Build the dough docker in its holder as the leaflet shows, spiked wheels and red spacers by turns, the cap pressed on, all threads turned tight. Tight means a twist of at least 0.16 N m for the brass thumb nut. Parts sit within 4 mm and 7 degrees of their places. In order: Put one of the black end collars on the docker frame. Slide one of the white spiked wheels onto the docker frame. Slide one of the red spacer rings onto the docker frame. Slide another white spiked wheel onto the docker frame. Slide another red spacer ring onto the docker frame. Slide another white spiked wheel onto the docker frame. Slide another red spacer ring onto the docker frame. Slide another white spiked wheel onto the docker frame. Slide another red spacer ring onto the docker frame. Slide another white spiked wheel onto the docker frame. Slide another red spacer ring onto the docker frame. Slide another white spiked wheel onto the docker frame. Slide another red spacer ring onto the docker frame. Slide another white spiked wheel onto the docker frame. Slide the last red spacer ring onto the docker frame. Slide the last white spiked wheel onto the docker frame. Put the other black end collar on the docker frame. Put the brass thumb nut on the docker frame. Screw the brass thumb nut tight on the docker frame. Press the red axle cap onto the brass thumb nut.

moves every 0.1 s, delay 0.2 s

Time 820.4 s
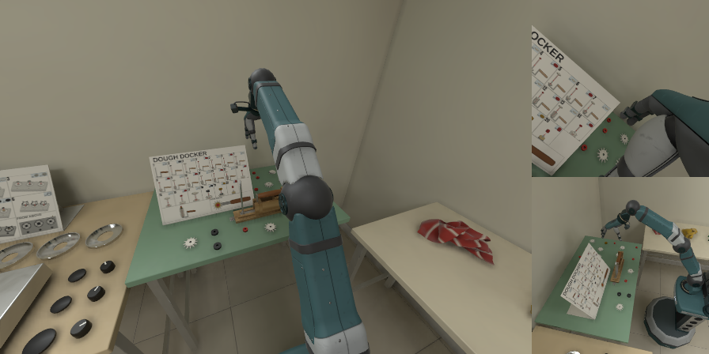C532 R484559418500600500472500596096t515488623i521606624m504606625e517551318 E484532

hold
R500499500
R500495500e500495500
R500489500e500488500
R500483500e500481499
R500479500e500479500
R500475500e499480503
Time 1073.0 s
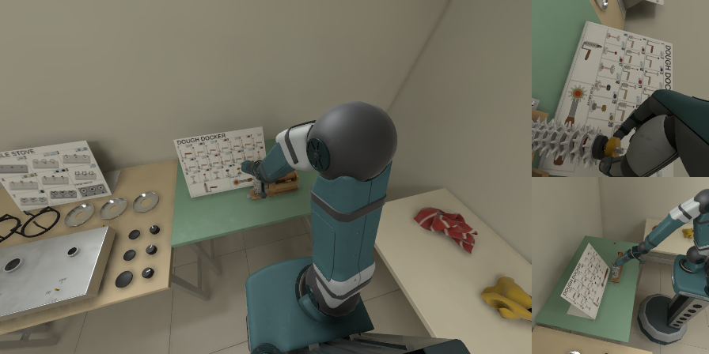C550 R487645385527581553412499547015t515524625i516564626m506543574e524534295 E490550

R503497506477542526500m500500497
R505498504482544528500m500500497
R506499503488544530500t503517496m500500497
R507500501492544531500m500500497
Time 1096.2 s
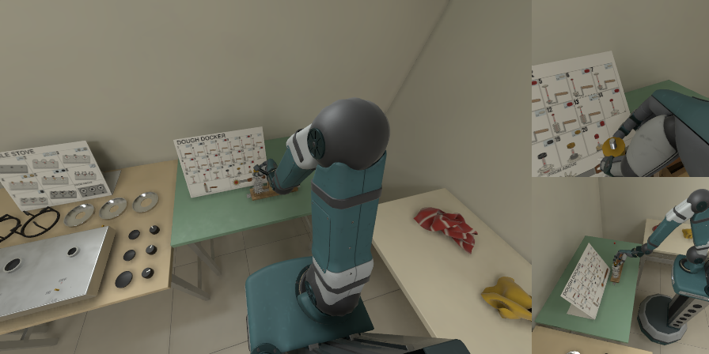C550 R489646385431561538548500588014t514525624i515563625m506544564e525536303 E490550

hold
hold
R499499502496497492500t503513497i502489496
R498497503492492483500t501504499i500496499
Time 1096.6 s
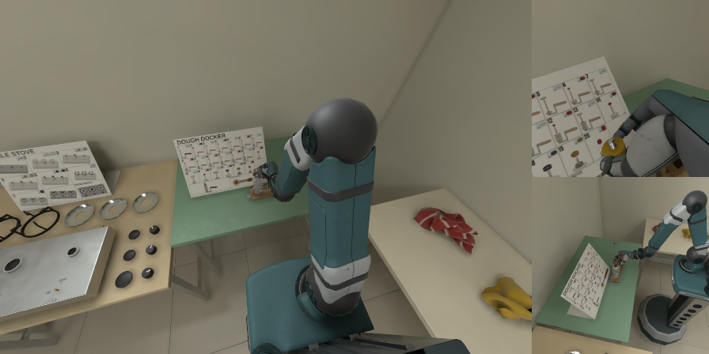C550 R489646385429557541550500587014t514525624i515563625m506545563e524537305 E490550

R497496503488484472500t500499500i500501500
R495495504487476465500t499496500i500503500
R494495504490469462500t499495500i500504500
R494496503494463462500t500495500i500507500m500501503
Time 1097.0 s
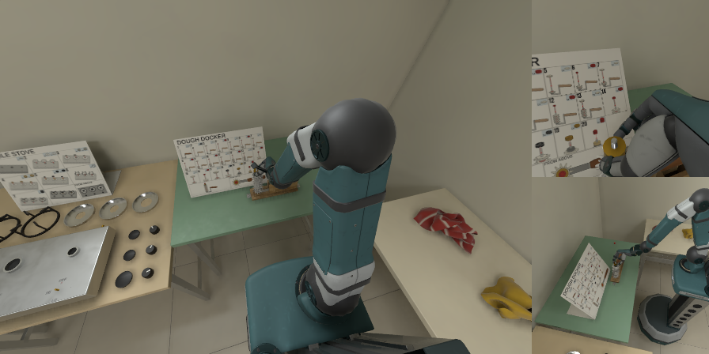C550 R488646386448584518530499595017t515523624i515566626m506545563e526534298 E490550

R494498501500458464500t501500500i500505500m500500506
R493499500505456466500m500500506
R493500498510454468500m500500506
R494501496515454470500m500500503
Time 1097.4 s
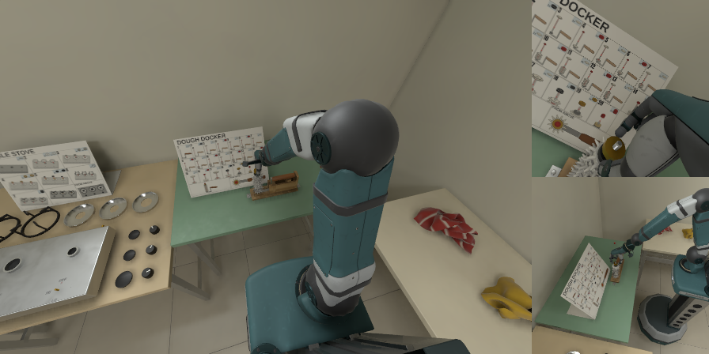C550 R488645386494600500473498596023t515521624i515572625m506545568e525534298 E490550

R496501494521456472500m500500502
R497502493526459474500m500500502
R498504492531463477500
R499505493534469480500t500505500i500495500m500499502
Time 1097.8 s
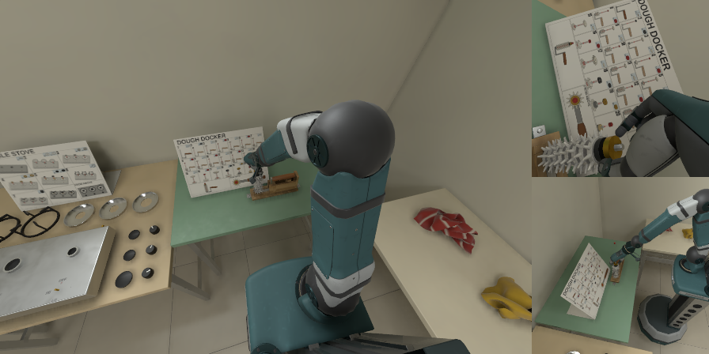C550 R487645385525591534421499561022t515521624i515572625m506544572e524534296 E490550

R500504494530478485500m500499502
R500503496522487490500t500505500i500495500
R500501500505497498500t500499500i500494500
R499498503488507505500
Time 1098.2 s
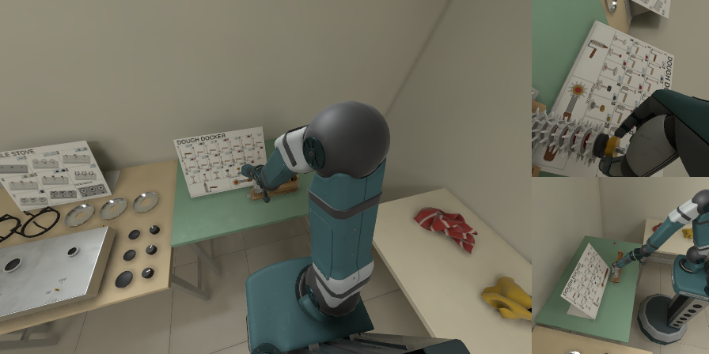C550 R487646384525564572406500533017t515524625i515568626m506543574e523534296 E490550

R500496505474517512500i500494500
R501496506467525517500t500506499i500496499
R501496507467533522500t501513497i501492497m500500497
R502497507470539525500t502519496i503487495
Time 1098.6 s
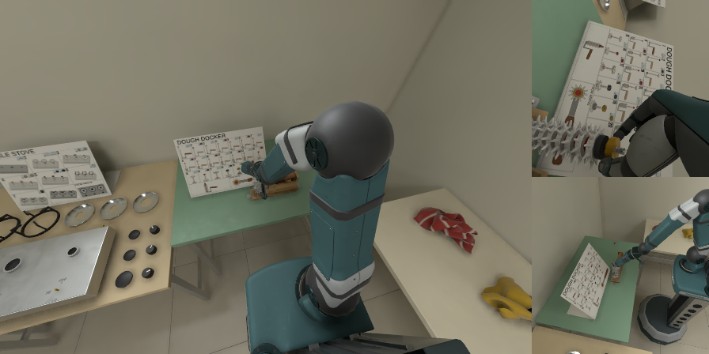C550 R487646385527579555411499545016t515522625i515564626m506543574e523534296 E490550

R504497506476543527500t502518496i502486495m500500497
R505498505481545528500m500500497
R506499503487546530500t503517496m500500497
R507500501492546533500t504517496m500500497
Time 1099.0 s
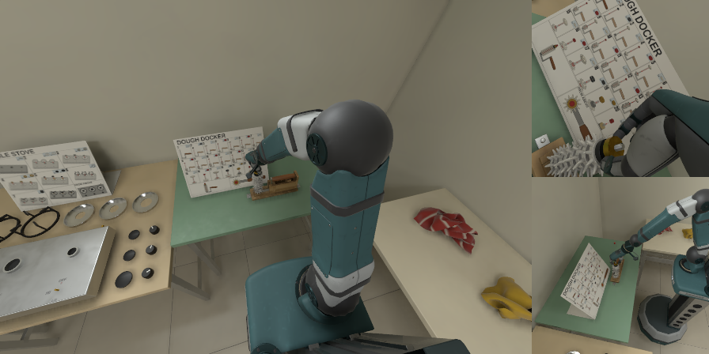C550 R487646385505600503457499590014t513525624i515564625m507544571e524534298 E490550

R507501499498544535500m500500497
R507502497503540537500
R506503496508535538500t504516496i503485496m500500497
R506504495512529538500
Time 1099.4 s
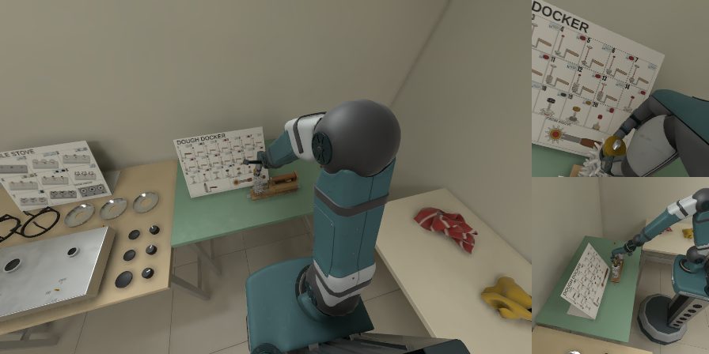C550 R488646386459591508518499598013t514526624i515564625m507544567e526534297 E490550

R505504496513520532500m500500497
R504503497511513524500
R502502498507506513500
R501500498503502505500t504515496i501484494m500501499
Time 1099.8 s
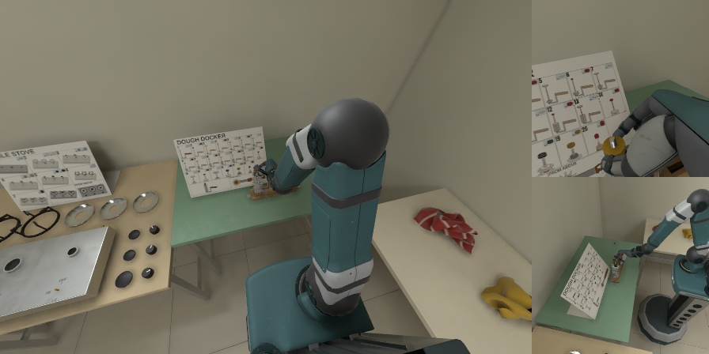C550 R489646385432564536547500588013t514526624i516565626m507544564e525536301 E490550

hold
hold
hold
R499498502496496492500t503512497i502488497
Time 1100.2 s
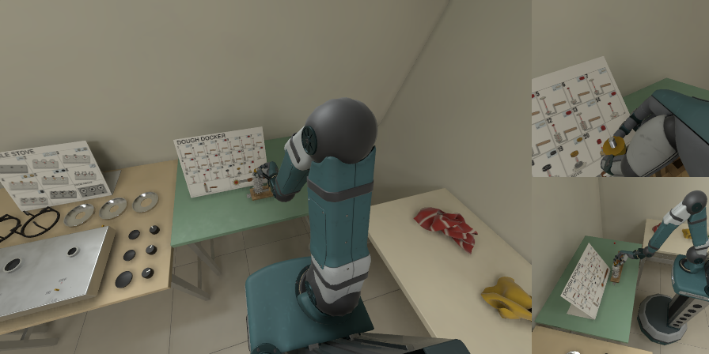C550 R489646385429557541550500587013t514526624i515565625m507545563e524537305 E490550

R498497503492492483500t501504499i501496499
R496496503489484473500t500499500i500501500
R495495504487477466500t500497500i500503500
R494495504490469461500t499495500i500504500
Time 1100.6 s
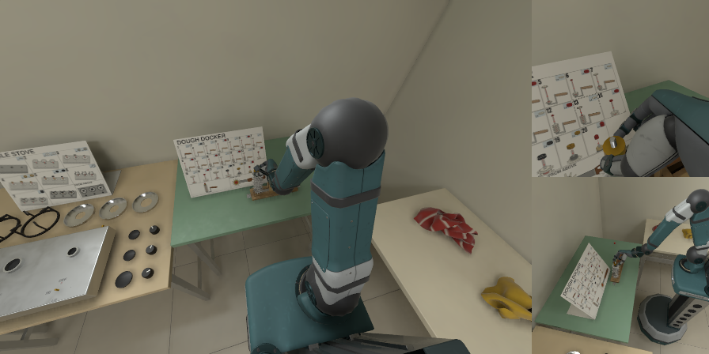C550 R489646386439575527539499592015t515525624i515566625m507545563e526535299 E490550

R494496503494463462500
R494498501500458463500t500498500i500503500m500500501
R493499500504456466500t501500500i500502500m500499505
R494500498510454468500m500500506
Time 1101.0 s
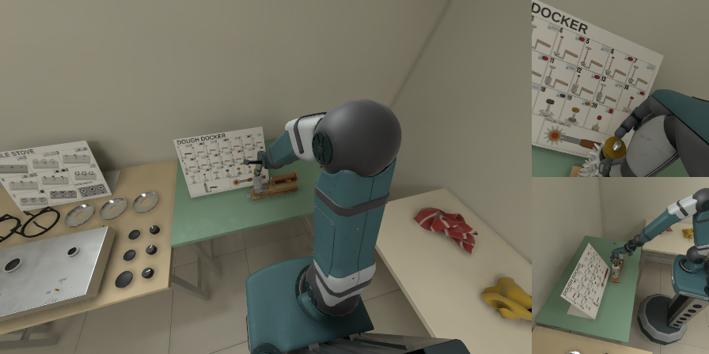C550 R488645386476597501497499600021t514521624i515570625m507545563e526534297 E490550

R494500496515454470500i500501500m500500506
R495501494521456472500t500501500m499500506
R496502493526459474500m499499505
R498504492531464477500m500500502
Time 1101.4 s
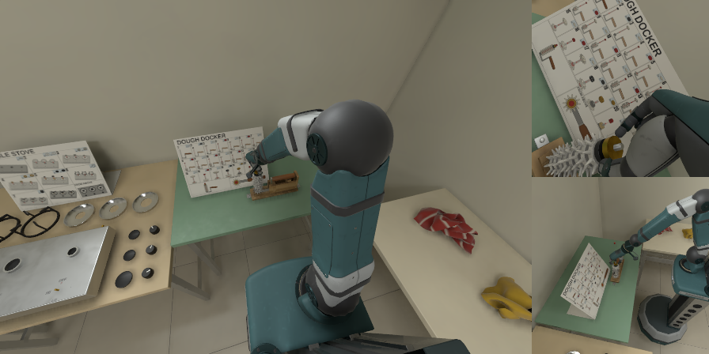C550 R488645386521595522431499572021t515521624i515572625m506544571e524534297 E490550

R499505493534469480500t500505500i500495500m500500502
R500505494531478485500
R500503496522487490500t500501500i500495500
R500501500505497498500t500499500i500495500
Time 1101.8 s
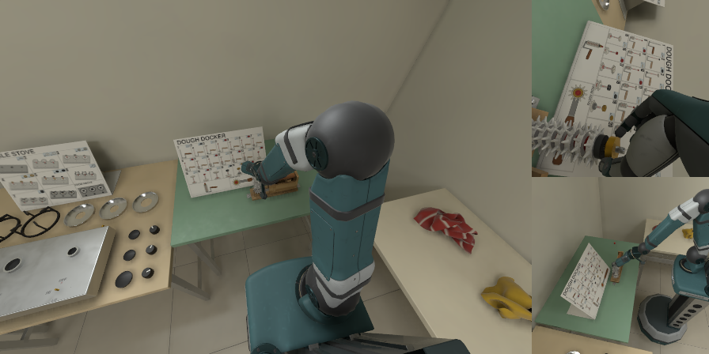C550 R487646385525567570406499535017t515524624i515569625m506543574e523534297 E490550

R500498503488506505500i500495500
R500496505474517512500t500499500i500495500
R500495506467525517500t500504499i500497499
R501496507467533522500t501511498i501493498m500500498
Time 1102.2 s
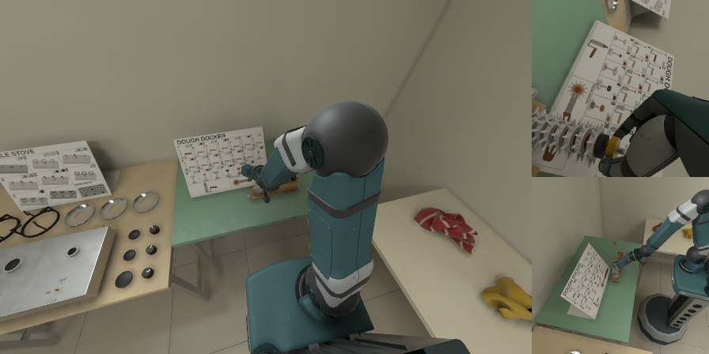C550 R487646385526575561409499541017t515522625i515564626m506543574e523534296 E490550

R502497507470539524500t502517497i502488496m500500497
R504497506476543527500t502517496i502486495m500500497
R505498505481545529500t503517496i502485495m500500497
R506499503487546530500m500500497
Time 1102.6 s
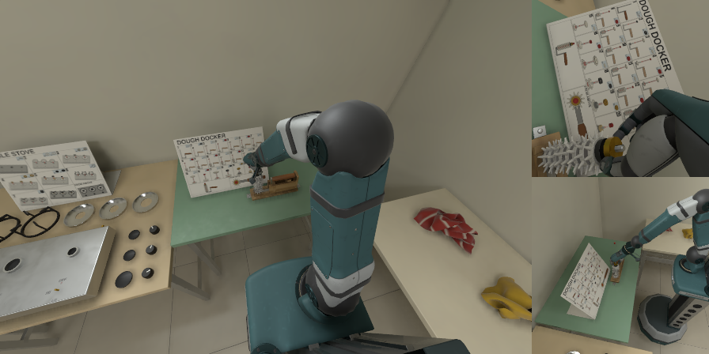C550 R487646385514598511443499582014t514524624i515563625m506544572e524534297 E490550

R507500501492545532500m500500497
R507501499498544535500m500500497
R507502497503541537500
R507503496508535539500m500500497
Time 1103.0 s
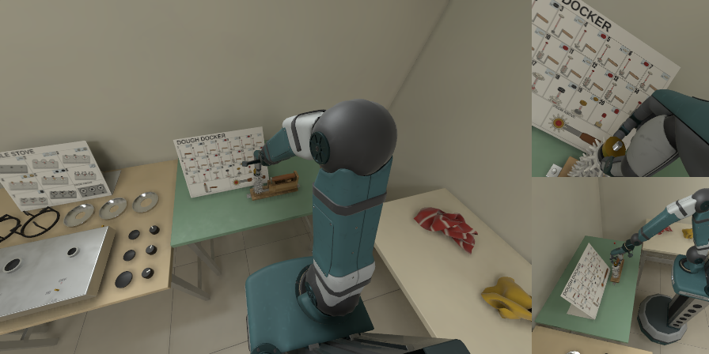C550 R488646386471596502504499600014t514525624i515563625m506544568e526534297 E490550

R506504495512529538500
R505504495513520532500t504517496m500500497
R504503496511513524500
R502502498507506513500
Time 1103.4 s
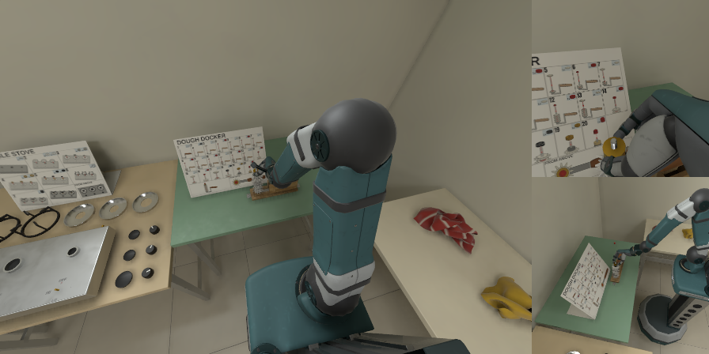C550 R488646385436571530542500591014t514525624i515563625m506544565e526535299 E490550

R501501499503502505500m500501499
hold
hold
R499498501496496492500t503512497i502488497
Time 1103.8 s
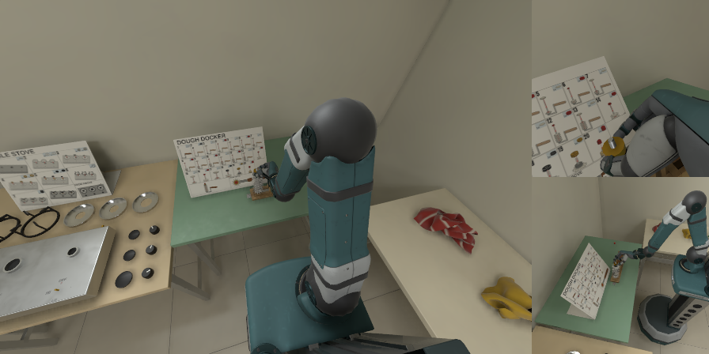C550 R489646385429557541550500587014t514525624i515564625m506545563e524537305 E490550

R498497502492492483500t501504499i501496499
R496496503488484473500t500499500i500501500
R495495504487477465500t500497500i500503500
R494495504490469461500t499495500i500504500
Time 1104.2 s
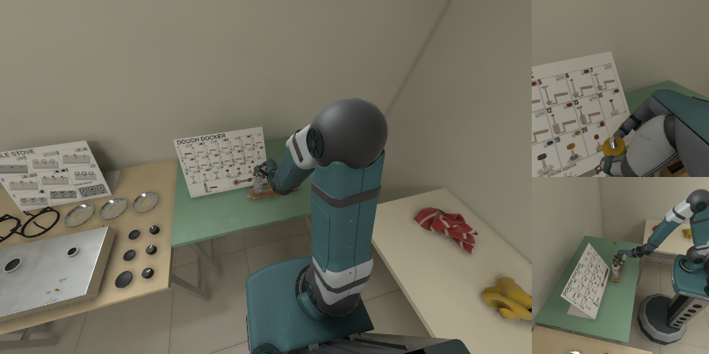C550 R489646385436570531543499590015t515525624i515565625m506545563e525536302 E490550

R494496503494463462500
R493498502500458464500t500499500i500504500m500499503
R493499500505456466500m500499507
R494500498510454468500m500498507
